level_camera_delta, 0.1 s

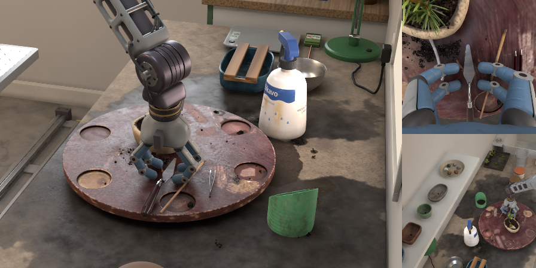R -50 748 1122, 2 99 10, 96 0 -27, 30, tips 18 -23 130, 18 23 130, -18 23 131, -18 -23 131. Camera 786, 1 50 86, 100 -2 0

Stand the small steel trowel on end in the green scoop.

R500503500500500500499t500500500i500501500m500499500r500501500
